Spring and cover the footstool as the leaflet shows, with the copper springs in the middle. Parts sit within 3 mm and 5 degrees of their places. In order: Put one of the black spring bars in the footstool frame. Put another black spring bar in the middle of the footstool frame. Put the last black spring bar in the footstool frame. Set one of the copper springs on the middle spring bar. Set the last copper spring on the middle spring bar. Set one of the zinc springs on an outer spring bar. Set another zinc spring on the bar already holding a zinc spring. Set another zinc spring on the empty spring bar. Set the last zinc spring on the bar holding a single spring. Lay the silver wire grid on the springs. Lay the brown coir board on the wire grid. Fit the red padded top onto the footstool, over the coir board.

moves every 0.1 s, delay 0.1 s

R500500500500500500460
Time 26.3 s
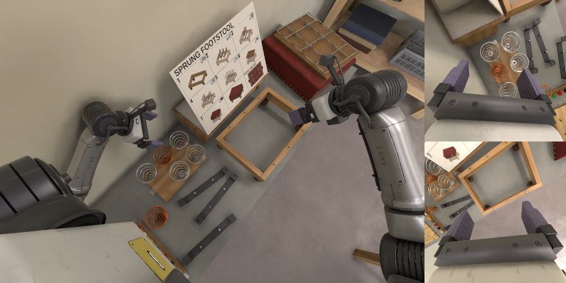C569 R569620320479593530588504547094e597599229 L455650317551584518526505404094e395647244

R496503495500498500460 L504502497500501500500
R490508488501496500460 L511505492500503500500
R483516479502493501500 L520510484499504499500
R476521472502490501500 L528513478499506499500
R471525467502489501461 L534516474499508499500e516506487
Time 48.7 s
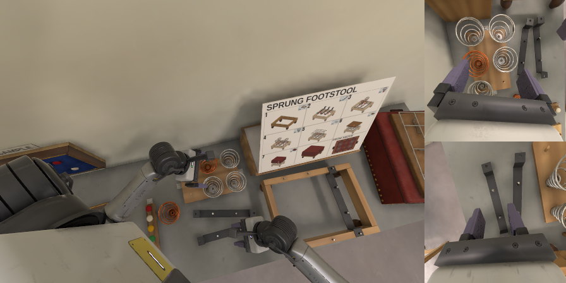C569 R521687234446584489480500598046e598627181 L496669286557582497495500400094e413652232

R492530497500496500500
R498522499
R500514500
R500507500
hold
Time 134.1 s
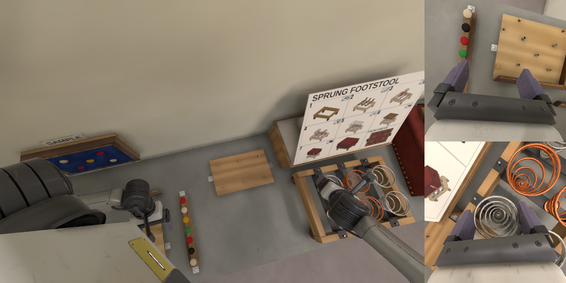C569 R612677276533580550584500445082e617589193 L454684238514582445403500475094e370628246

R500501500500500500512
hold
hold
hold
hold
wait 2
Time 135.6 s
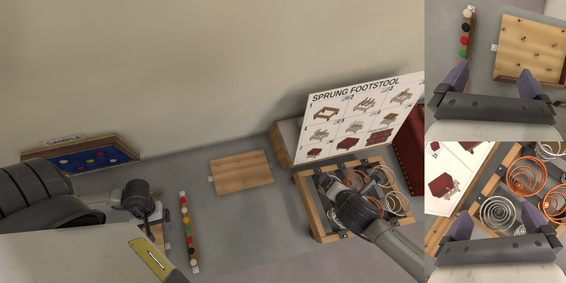C569 R611663274532580552585500448094e620580187 L454684238514582445403500475094e370628246

R482475460499487501500e503492447
R478486452499485501500e499498440
R477493450499483500500e494502439
R477496450499483500500e490501443
R477496449499483501500e487496441
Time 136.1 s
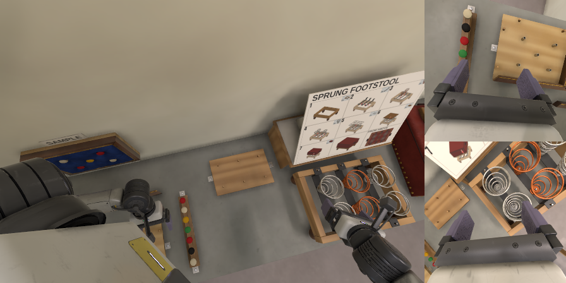C569 R600655249516581557596499474094e619578156 L454684238514582445403500475094e370628246

R477496450499483501500
R477496450499483500500
R478496451500483500500
R479497452499484501500
R481499459499487500500
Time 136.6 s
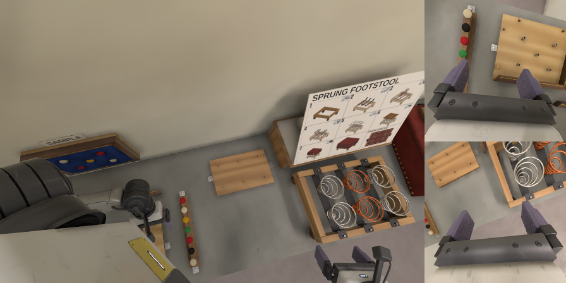C570 R588653222497582558600500505094e608572128 L454684238514582445403500475094e370628246

R484501468500489500500
R490504478500492500500
R495506487499496500500
R498504495
hold
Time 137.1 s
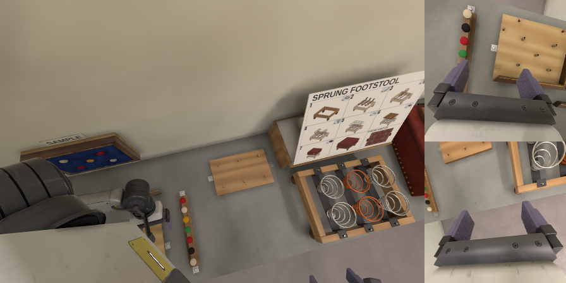C569 R583654211491582557599500517094e602570119 L454684238514582445403500475094e370628246

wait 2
R500497500e500496500 L500496500e500496500
R500490500e500490500 L500490500e500490500
R500483500e500483500 L500483500e500483500
R501478500e499479499 L500478500e500479500
R501473500e498477497 L500473500e499477501
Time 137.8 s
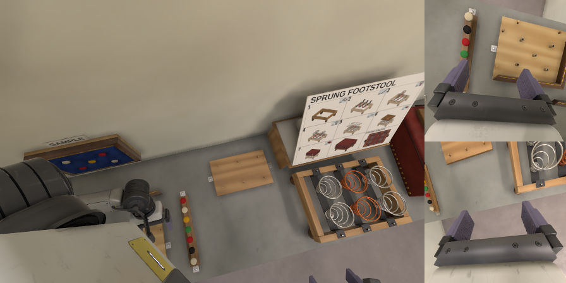C569 R583654211491582556599500516094e602569119 L454684238514582445403500475094e370626246

R500475500e498478498 L500475500e499478501
R500479500e500479500 L500479500e500479500
R500479500e500479500 L500480500e500479500
R500479500e500479500 L500479500e500479500
R500480500e500479501 L500480500e500479500
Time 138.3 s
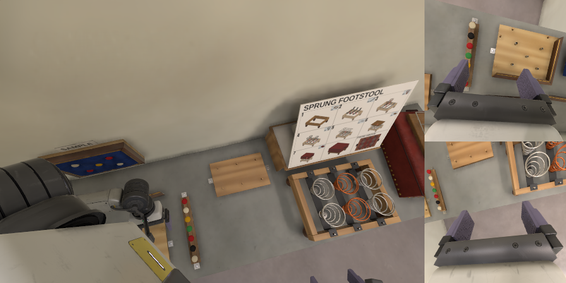C569 R583652211491582556599500516094e601569118 L454683238514582445403500475094e369626246

R500480500e501479501 L500480500e500479500
R500479500e500479500 L500479500e500479500
R500480500e500479500 L500479500e500480500
R500481500e500480501 L500481500e500480499
R500485500e502481503 L500485500e501481499
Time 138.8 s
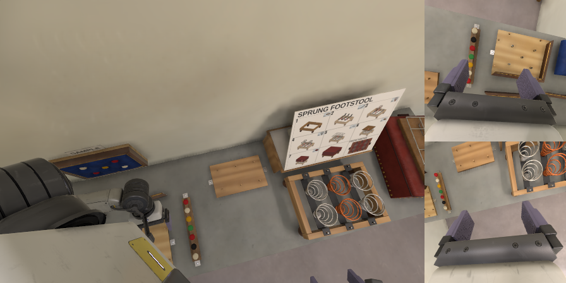C569 R583653211491582556599500516094e601569118 L454683238514582445403500476094e370626246

R500491500e503486503 L500491500e501486499
R500497500
hold
hold
hold
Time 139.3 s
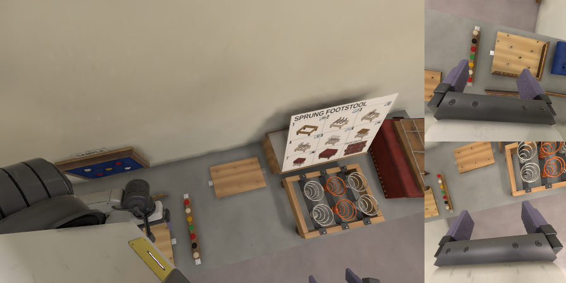C569 R583654211491582556599500516094e602571119 L454685238514582445403500475094e370628246

hold
B501499500
B502498502
B505496504
B508494505
B511492507
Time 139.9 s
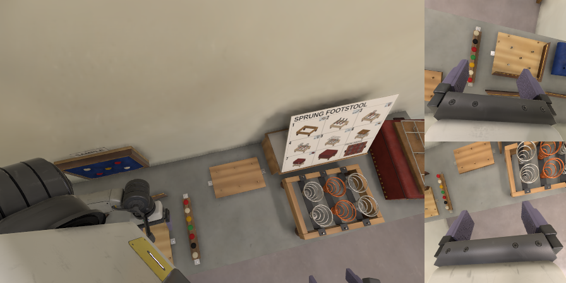C569 R583654211491582556599500516094e602571119 L454684238514582445403500475094e370628246

B514490509
B517488511
B519486513
B522483515
B525481517
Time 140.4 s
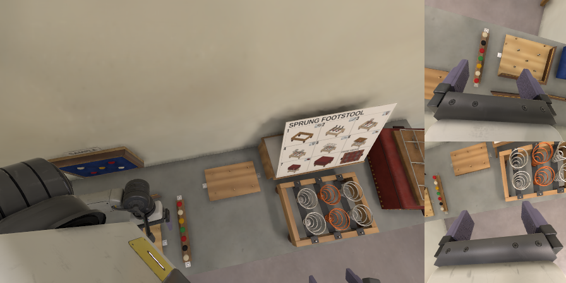C570 R583654211491582556599500516094e602570119 L454684238514582445403500475094e370628246

B527478518
B529476519
B531474521
B533471523
B535468525
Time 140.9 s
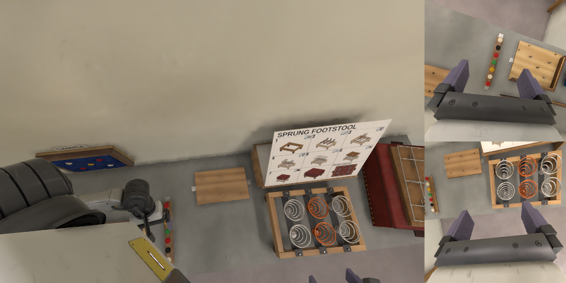C569 R583654211491582556599500516094e602571119 L454684238514582445403500475094e370628246

B537465526
B539463527
B540460528
B541457530
B541455530
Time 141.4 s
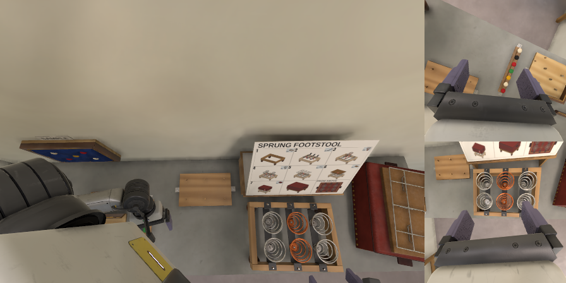C570 R583654211491582556599500516094e602570119 L454684238514582445403500475094e370628246

B541452531
B542449533
B543446534
B543443534
B541441534
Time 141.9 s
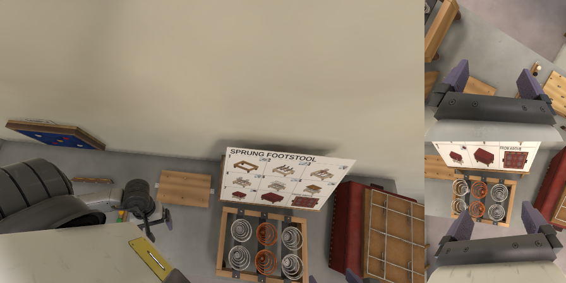C569 R583654211491582556599500516094e602571119 L454684238514582445403500475094e370628246

B540439535
B540438536
B539435536
B537434536
B535432536
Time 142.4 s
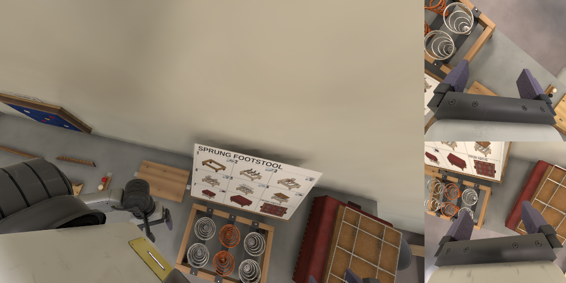C570 R583654211491582556599500516094e602570119 L454684238514582445403500475094e370628246

B533432536
B532431536
B529430536
B527430536
B525431535
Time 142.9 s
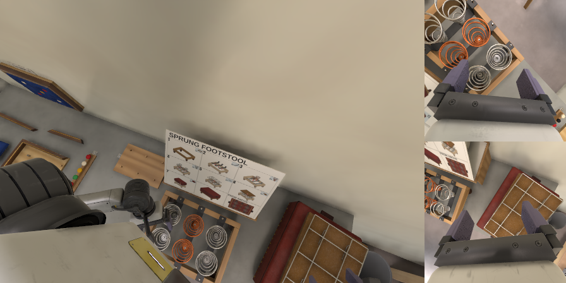C570 R583654211491582556599500516094e602570119 L454684237514582444403500475094e370628246

B522432534
B520433534
B519434534
B516435533
B513437532
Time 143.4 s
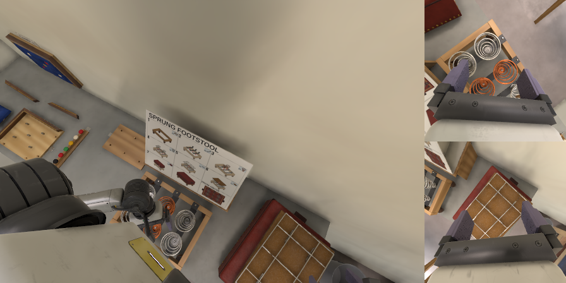C569 R583654211491582556599500517094e602571119 L454684238514582445403501475094e370628246

B512439530
B510441529
B508443529
B507447528
B505450526
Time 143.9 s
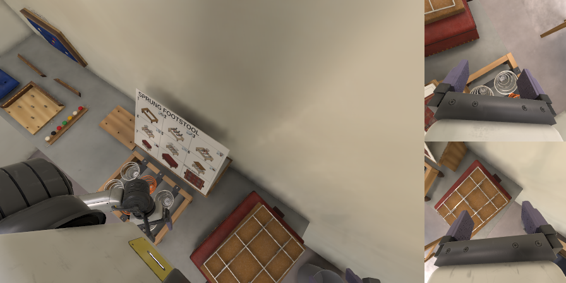C570 R583654211491582556599500516094e602571119 L454684238514582445403500475094e370628246

B503453524
B502455523
B502458521
B501462519
B500466518
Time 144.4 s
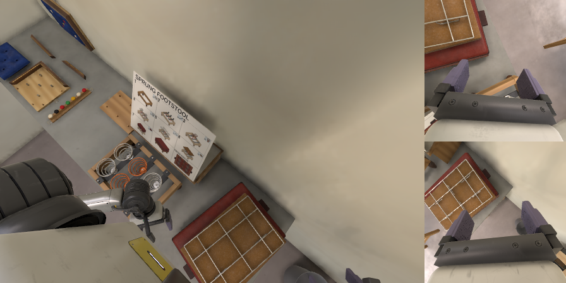C569 R583654211491582556599500517094e602571119 L454684238514582445403500475094e370628246

B500469517
B500472515
B499476513
B499480511
B499483509
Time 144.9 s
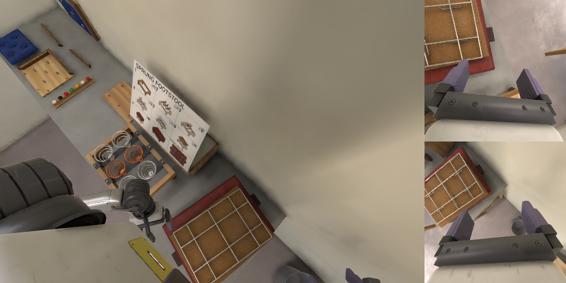C570 R583654211491582556599500516094e602570119 L454684238514582445403500475094e370628246

B499486507
B500490505
B500494504
hold
hold
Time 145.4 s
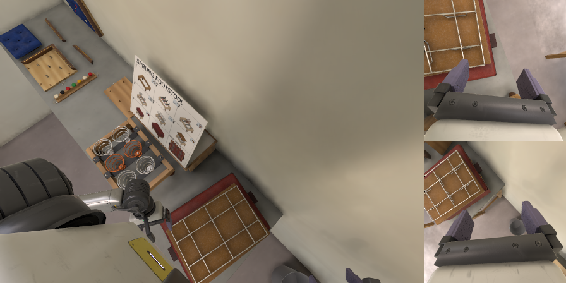C570 R583654211491582556599500516094e602570119 L454684238514582445403500475094e370628246

hold
hold
hold
L511499500500498500460
L524498500500496500460
L539497500500494500460
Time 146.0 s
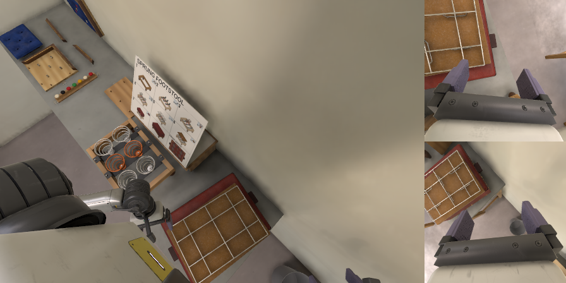C569 R583654211491582556599500516094e602571119 L457684238515582445404500474094e373631245

L549496500500492500500e540533486
L555496500500491500460e547534484
L557496499500491500460e550531486
L557496500500491500461e551526488
L555498500500491500500e551522489
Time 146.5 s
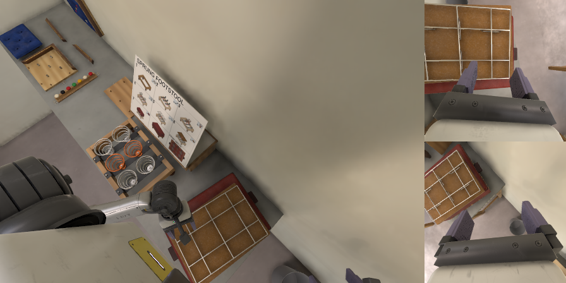C569 R583654211491582556599500516094e602570119 L485682238523582448409500459055e399648238

L550508500500492500500e545517491
L544520500500493499500e538512493
L528528501500495499500e523507496
L512530500e509503499
L502525500501499500500
